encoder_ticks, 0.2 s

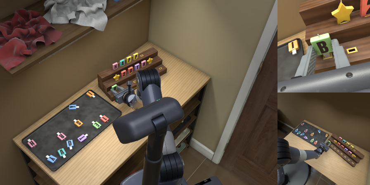R joints 10 66 85 149 44 15, 715 -36 77, 92 20 -34, 21 -98 1, 31. Torso joints 536. Base. Camera -463 421 1461, 59 -31 -74, -42 -91 4
2163,2804,3014,3748,2550,2214,31,536,0,0,2048

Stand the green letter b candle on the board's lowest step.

2162,2812,3011,3753,2553,2209,27,536,0,0,2048
